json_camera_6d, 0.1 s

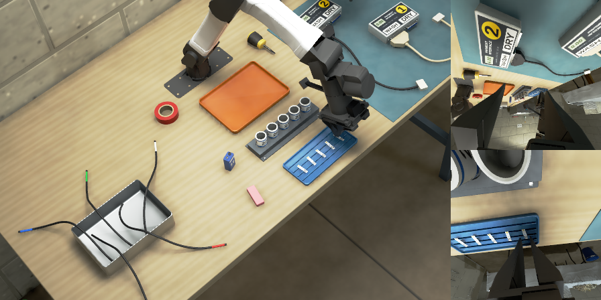R 278 -48 1854, 34 72 60, 68 -63 37, 16. L 298 -412 1989, -9 94 33, 83 26 -50, 75. Camera 1538, -10 -57 -81
{"right": {"position": [0.278, -0.048, 1.854], "rotation": [-0.644, -0.281, 0.712, 0.684, -0.629, 0.370], "gripper": 0.016}, "left": {"position": [0.298, -0.412, 1.989], "rotation": [0.552, -0.230, 0.802, 0.829, 0.259, -0.496], "gripper": 0.075}}

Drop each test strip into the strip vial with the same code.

{"right": {"position": [0.279, -0.045, 1.857], "rotation": [-0.642, -0.277, 0.715, 0.684, -0.630, 0.369], "gripper": 0.016}, "left": {"position": [0.298, -0.412, 1.989], "rotation": [0.552, -0.230, 0.802, 0.829, 0.259, -0.496], "gripper": 0.075}}
